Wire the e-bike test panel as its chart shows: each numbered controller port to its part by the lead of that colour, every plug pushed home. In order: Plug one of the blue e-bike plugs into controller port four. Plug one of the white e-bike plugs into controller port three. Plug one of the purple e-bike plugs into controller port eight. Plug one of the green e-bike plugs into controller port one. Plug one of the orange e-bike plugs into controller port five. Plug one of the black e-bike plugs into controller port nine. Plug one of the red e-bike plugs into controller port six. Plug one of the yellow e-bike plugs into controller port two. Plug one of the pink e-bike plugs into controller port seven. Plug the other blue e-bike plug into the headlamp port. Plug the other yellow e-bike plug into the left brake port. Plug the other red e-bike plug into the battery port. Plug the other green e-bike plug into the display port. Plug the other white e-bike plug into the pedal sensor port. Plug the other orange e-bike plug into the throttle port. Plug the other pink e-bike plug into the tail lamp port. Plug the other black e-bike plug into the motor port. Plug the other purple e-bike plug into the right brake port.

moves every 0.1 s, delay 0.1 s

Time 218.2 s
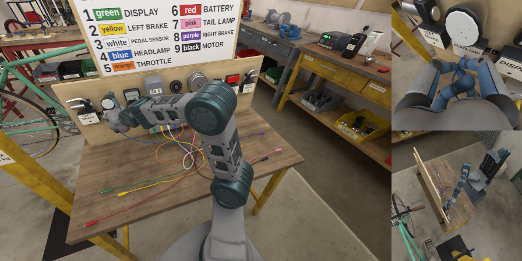C544 R408621391435556551574564522003t500490657i520500657m500512657r523500598e508555326 E473543

hold
R499500502i503500501
R498500504i504500501
R498500506i506500501
R498500507i502500500
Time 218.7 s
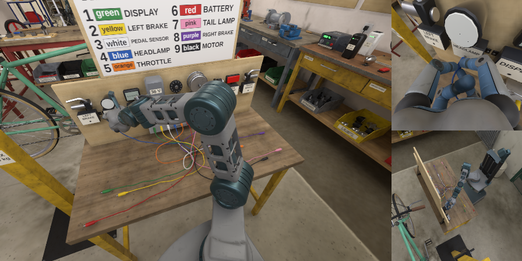C544 R408620392435557551574564522003t500490657i523500658m500512657r523500598e507555326 E473543

R499500508i499500500
R499500509
R499500510
R499500511
R499500511
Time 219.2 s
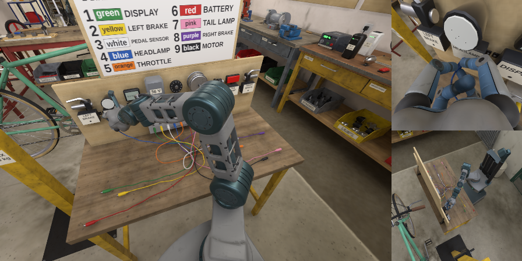C543 R407620393435557550573564522003t500490657i523500658m500512657r523500598e506556327 E473543

hold
hold
hold
hold
R500500506
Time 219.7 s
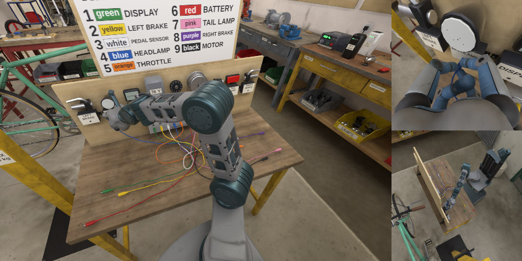C543 R407620394435557551574564522003t500490657i523500658m500512657r523500598e506556328 E473543

R501500503
R502500498
R502500495
R503500491
R504500489
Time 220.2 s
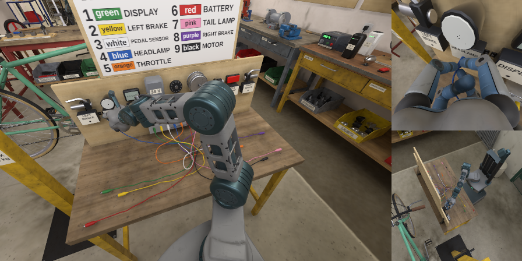C544 R408620393435556551573564522003t500490657i523500658m500512657r523500598e507555326 E473543

R504500490
R502501494
hold
hold
R500499499
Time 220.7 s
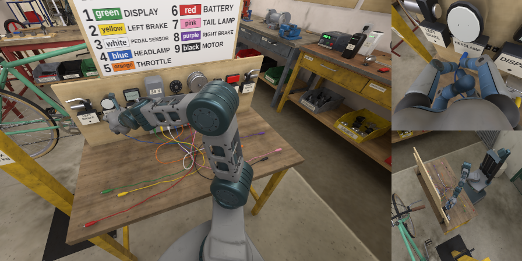C544 R409621389435556551573564522002t500491657i523500658m500512657r523500598e509555325 E473543

R500499499
Rt500494501i507500499m500504501
hold
Ri507500499
Ri510500500
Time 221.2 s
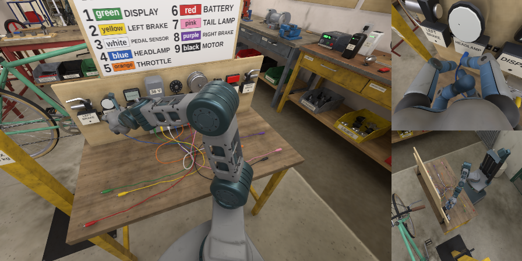C544 R409621389435556551573564522010t500486658i528500657m500515658r523500598e509555325 E473543

Ri511500500
Ri512500501
Ri511500500
R501500501
hold
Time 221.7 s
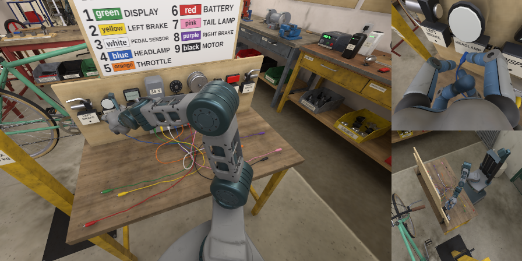C544 R409621389435556551573564522012t500485658i542500657m500516658r523500598e509555325 E473543

Ri502500500
hold
R499500499
hold
R501499499
R508492496
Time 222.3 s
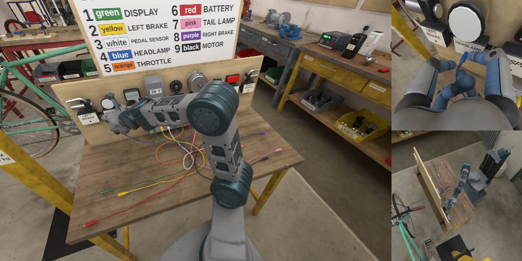C544 R409621389435556551574564522012t500485658i545500657m500516658r523500598e509555325 E473543

R515485492500500498500
R519481484500499494500
R518481478501498489500
R514485476501498486500
R509489476500498484500
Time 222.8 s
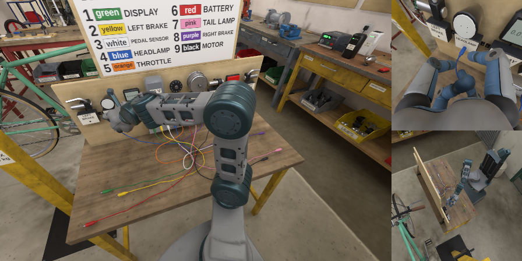C544 R417613382441562551579556524012t500485658i545500657m500516658r523500598e517552320 E473543

R506492476500498483500
R506493475500497484500
R506497476500493486500
R506503479498489487500
R504508483497486490500
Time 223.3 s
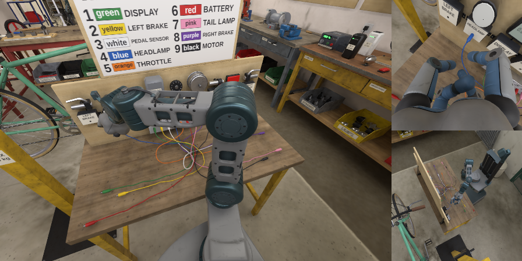C544 R421610369455576547589533532012t500485658i545500657m500516658r523500598e517552317 E473543

R503511486497484493500
R504512488496483494500
R504512489496482494500
R504512489497482494500
R503512488497482494500
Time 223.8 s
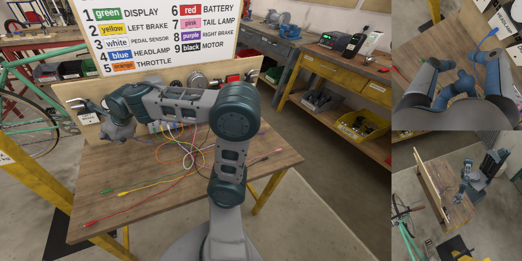C544 R423616362454584529579524556012t500485658i545500657m500516658r523500598e519552318 E473543

R503513488497482494500
R502513488497482494500
R503513488498482494500
R502512488498483494500
R502512488499483494500
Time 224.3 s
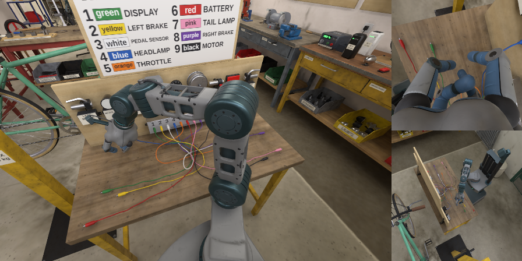C544 R424623355457590511560519578012t500485658i545500657m500516658r523500598e518552320 E473543

R502513488499482493500
R502513487500482493500
R502513487500483493500
R502513486501483494500
R502513487501483493500
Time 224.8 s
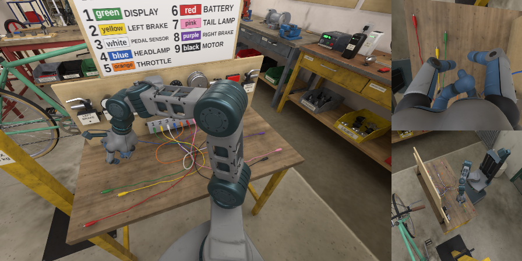C544 R426630348467595499534513593012t500485658i545500657m500516658r523500598e513553322 E473543

R502513486501482493500
R502514486502482493500
R502514486503483494500
R502513486503483494500
R502513486503483494500
